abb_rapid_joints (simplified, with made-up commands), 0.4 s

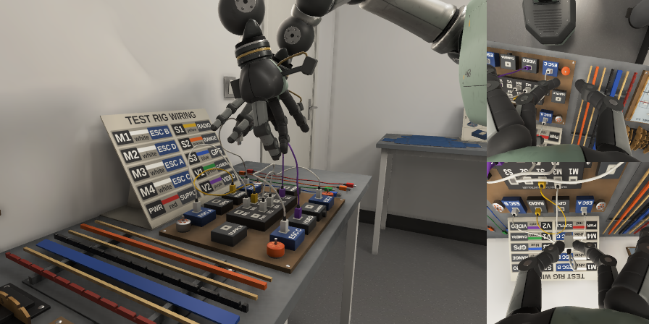R joints 119 -5 -113 90 -71 -2 100, 600 60 232, 52 -8 -85, 11 99 -3, 11, tips 0 -13 145, 23 103 129, 0 15 146, -23 102 130. L joints 126 34 -128 102 -75 41 54, 473 224 227, -28 -4 -96, 9 99 -7, 23, tips 0 21 145, 23 -103 129, 0 -20 146, -23 -102 129. Torso joints 722. Base. Camera 346 752 317, 33 -92 -21, -94 -34 0
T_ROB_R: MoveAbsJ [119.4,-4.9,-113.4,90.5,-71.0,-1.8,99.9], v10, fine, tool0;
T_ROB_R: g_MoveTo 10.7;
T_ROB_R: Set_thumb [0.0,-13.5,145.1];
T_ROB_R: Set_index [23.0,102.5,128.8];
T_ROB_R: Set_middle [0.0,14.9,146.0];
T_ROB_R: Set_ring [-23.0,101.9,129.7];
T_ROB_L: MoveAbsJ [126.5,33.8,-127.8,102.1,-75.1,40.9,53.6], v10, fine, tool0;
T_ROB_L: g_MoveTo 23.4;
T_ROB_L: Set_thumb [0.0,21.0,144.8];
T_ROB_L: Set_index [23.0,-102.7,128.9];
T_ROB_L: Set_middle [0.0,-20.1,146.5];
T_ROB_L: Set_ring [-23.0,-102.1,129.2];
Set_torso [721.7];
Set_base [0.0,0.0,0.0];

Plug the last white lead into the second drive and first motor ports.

T_ROB_R: MoveAbsJ [110.1,-10.2,-117.7,86.0,-68.9,-8.3,104.2], v300, fine, tool0;
T_ROB_R: g_MoveTo 0.0;
T_ROB_R: Set_thumb [0.0,-3.4,141.4];
T_ROB_R: Set_index [23.0,102.3,129.6];
T_ROB_R: Set_middle [3.0,-2.0,139.0];
T_ROB_R: Set_ring [-25.0,101.8,129.9];
T_ROB_L: MoveAbsJ [132.9,38.3,-138.7,102.4,-77.9,45.2,42.4], v200, fine, tool0;
T_ROB_L: g_MoveTo 23.7;
T_ROB_L: Set_thumb [0.0,21.1,145.0];
T_ROB_L: Set_index [23.0,-102.8,129.2];
T_ROB_L: Set_middle [0.0,-20.4,146.5];
T_ROB_L: Set_ring [-23.0,-102.2,129.1];
Set_base [0.0,0.1,0.0];
